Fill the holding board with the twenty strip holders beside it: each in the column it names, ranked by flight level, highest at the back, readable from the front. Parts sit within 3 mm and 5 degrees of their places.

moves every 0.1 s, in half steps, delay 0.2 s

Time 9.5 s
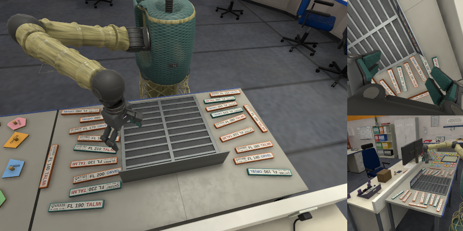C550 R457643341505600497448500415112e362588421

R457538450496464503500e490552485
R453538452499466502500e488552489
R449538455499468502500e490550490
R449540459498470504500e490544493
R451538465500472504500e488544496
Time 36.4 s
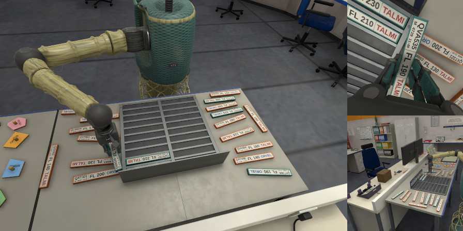C550 R438686355501600499412500453030e342626428

R591502521501420498500
R589502511501420498500e552492449
R580508502500420500500e551502450
R567518497500422500500
R549522497500432500500
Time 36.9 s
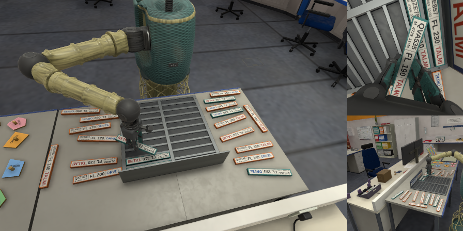C550 R463687362501600500470500405030e353624417

R533518497500446500500
R519512499501466498500
R510506498499482497500e505510496
hold
hold
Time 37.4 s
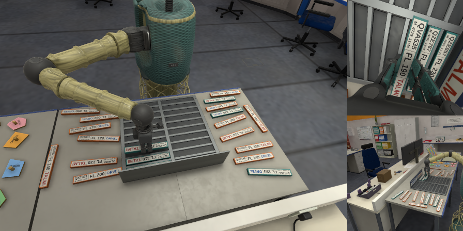C550 R473692361501600501520500402030e362624409

hold
R501508503
R499518502
R500524500
R502524501
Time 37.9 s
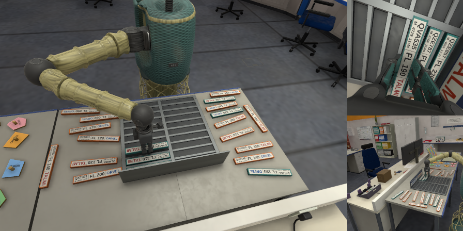C550 R473693361501600500521500402030e362625408

R502518501
R500512500
R500508500
R502504501501500503510
R502500501501500503504
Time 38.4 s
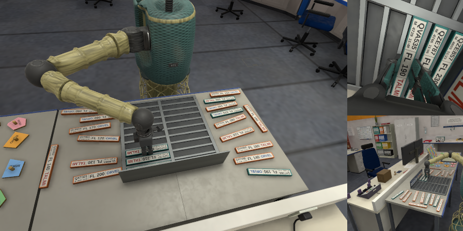C550 R473698361501600500521500402030e362627408

R502500501500500500500
hold
hold
R500500500
hold
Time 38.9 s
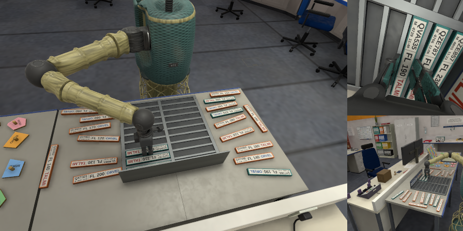C550 R473699361501600500521500402034e363627408

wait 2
R502492501
R500480500e496500503
R493464496
R481454490
R459456476
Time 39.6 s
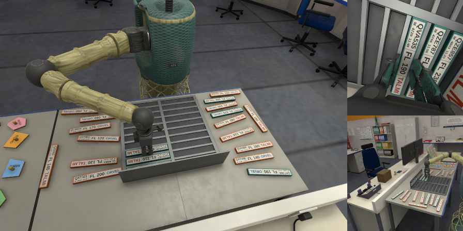C550 R473697361501600500521500402034e363627408

R435468461500500500507e467498528
R411484446e459508535
R397496438500498500500e458512536
R393500436e464508533
R395500437e468510530
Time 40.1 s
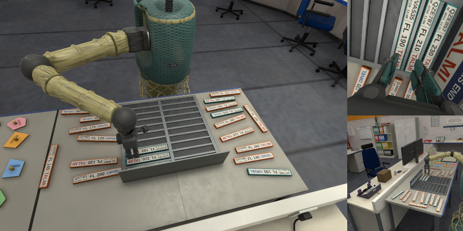C550 R455688350501600500521500402041e355625414

R406500443
R416504448499498502500
R432512457
R447518467
R464520478
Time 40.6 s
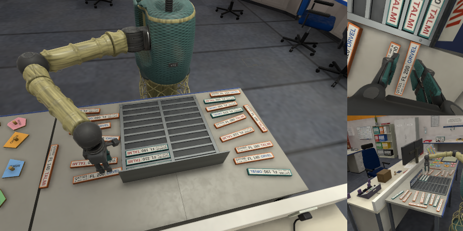C550 R429689334501600500523500403041e347627422

R476518485e496514503
R488510493500498500500
R495504497
hold
R502500501
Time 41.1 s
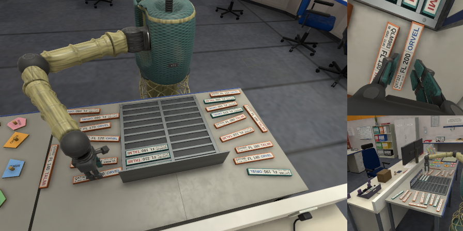C550 R421693329501600501524500403041e346629423

hold
hold
R502506501
R502516501
R503524499
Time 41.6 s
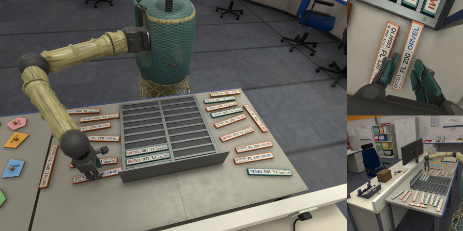C550 R421693329501600500524500403041e346629423

R503526499497500501500
R502520501
R501514503
R502508501
R502504501500500500482
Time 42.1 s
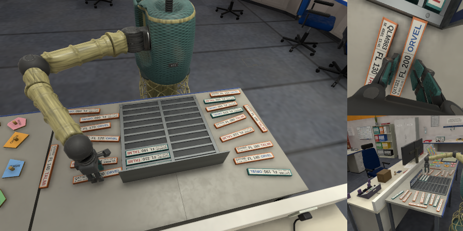C550 R421699329500600499524499403041e346631423

hold
hold
hold
R502496501
R502490501
R504478502500502500490
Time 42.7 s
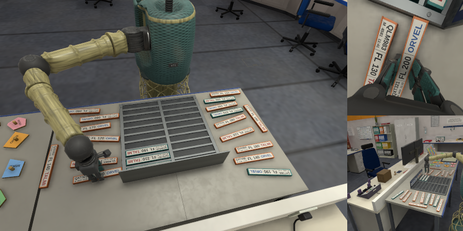C550 R421701329501600499524499403030e346631423

R508458506500504500500
R517442516500510500500e498486504
R531440530500526500500e498488504
R548452546500544500500e498488504
R565470560500560500500e499492502
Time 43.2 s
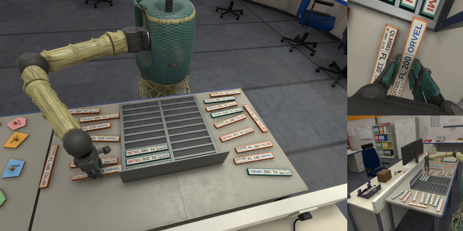C550 R423692330501600499520499402030e346629423

R579488569501570498500
R587498571499574497500
R590498569499574497500
R592498565501574498500e525490475
R597500561501574498500e534492466
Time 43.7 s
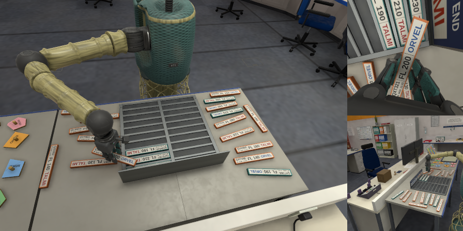C550 R441685347501600498463498407030e346626423

R601502554499574497500e545490458
R604500547500574496500e555486452
R610498541500576496500e565486446
R615500532500578496500e576482443
R617500519499578497500e587480440
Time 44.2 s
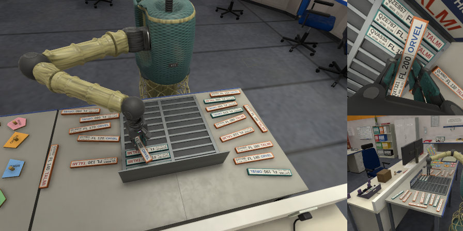C550 R467685363501600497412500453030e357622413

R617498506499578497500e596480440
R617498493498580495500e600482445
R617500481498580495500e603488448
R613500472498578495500e604490454
R608502463498578495500e605486461
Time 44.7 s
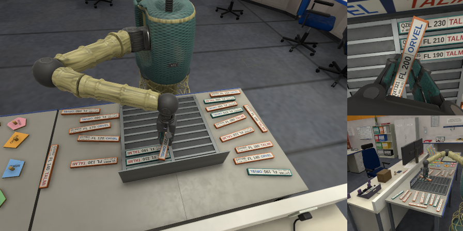C550 R499685367501600496404502526030e382617397

R595508458498578495500e597494468
R580516457498578495500e582506474
R561522462497570496500e562510481
R543524471497560496500
R524518481497542496500
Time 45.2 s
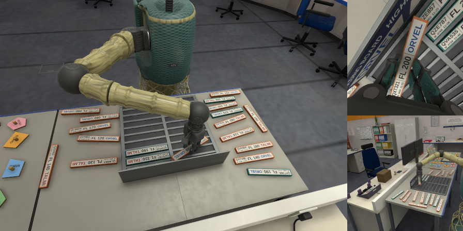C550 R525687359502600496441504581030e410615387

R510508490499522497500
R502502496499510497500
hold
hold
R501500498
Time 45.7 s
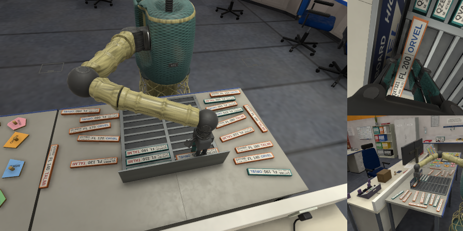C550 R534692353502600495479506598030e417616385

R502508496
R502518496e506512497
R503524495e505520496
R501524494
R501520498
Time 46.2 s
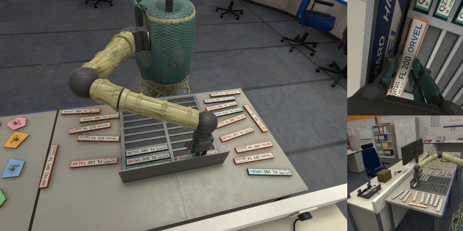C550 R534694352502600495479506598030e417617385

R500514500
R499508502
R499504502499500502510
R502500501499500502504
hold
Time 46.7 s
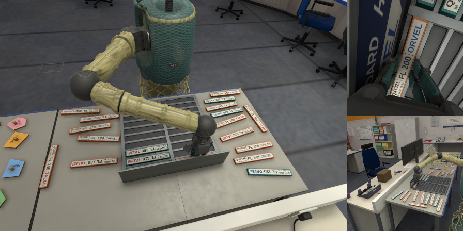C550 R534699352503600494479506598030e417620384

R500500500
hold
hold
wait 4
R500492500
R502480501
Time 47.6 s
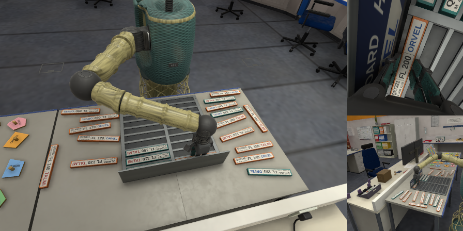C550 R534699352502600494479506598034e418620384

R507462508e504484502
R517452518e508480502
R540454535503504499500e528478499
R563466547502506501507e550482495
R592482556502506501500e582488492
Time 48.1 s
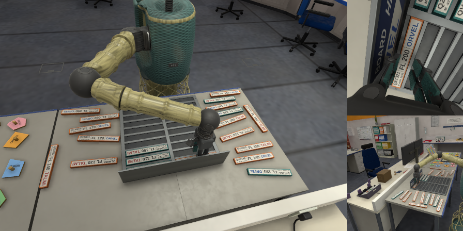C550 R536691353502600494479506598034e419616384

R615494552503508499500e607494491
R629500526503508499500e625500495
R635502497502508501500e636508500
R631500463502510501500e639516507
R623500436503510499500e636522514
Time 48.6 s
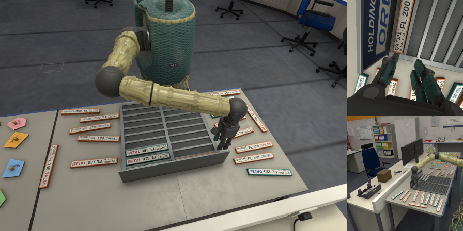C550 R566687365501600497486503599041e443613383

R611502419501510498500e630530520
R601506413501510498500e628534528
R588512420499510497500e623534532
R573522432498508499500e616536537
R555524448498506499500e594534537
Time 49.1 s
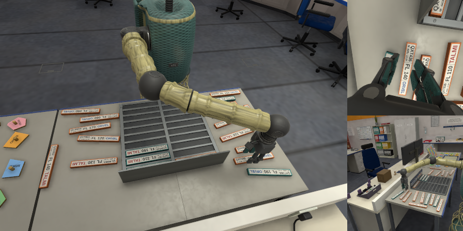C550 R597688347501600501496499600041e481620388

R538524463496506498500e565528528
R519516476
R507508488498502499500
hold
hold
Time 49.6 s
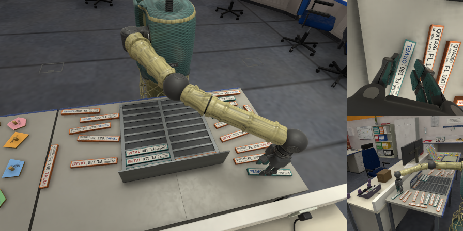C550 R609693336501600500501500600041e504629397

hold
hold
hold
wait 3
R497508501
R496518503
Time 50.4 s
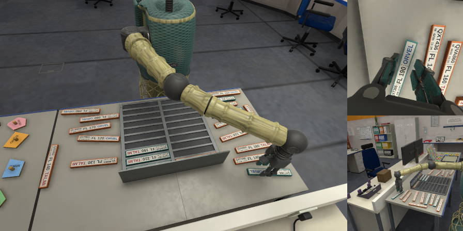C550 R609693336501600500501500600041e505629397

R497526501
R497526501
R497520501
R498512499
R500508500
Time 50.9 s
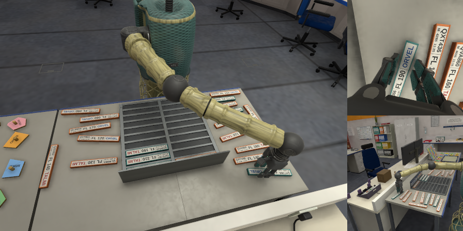C550 R608699336501600500501500600041e504631396

R502504501498500499482
hold
hold
hold
hold
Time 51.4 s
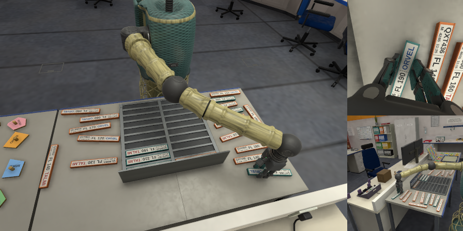C550 R608701336501600499501501600029e503632396

R499492502
R497480501500500500490
R494460508e488482493
R488444518e471470487
R470444539502498501500e444456477
R451456558502494501500e413456467
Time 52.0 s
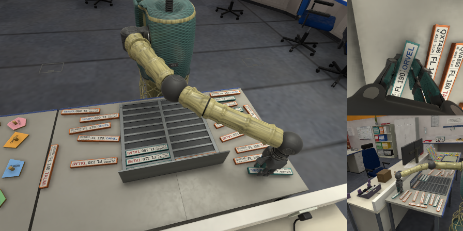C550 R608696337501600499501501600029e502629395

R431476574502492501500e393462463
R415490579502492501500e380470465
R401498579503490499500e374480469
R390500575504486500500e370482476
R379498560504486502500e371486483
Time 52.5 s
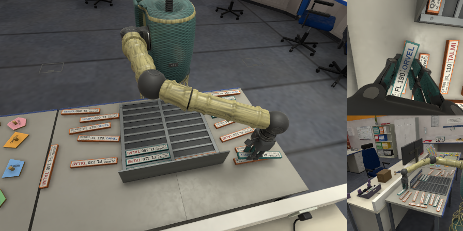C550 R593686353501600498496502600029e477618387

R373500546504488502500e371488490
R369502528504492502500e368492497
R366502512e368494504
R367502495e374500510
R373504482502498501500e379508515
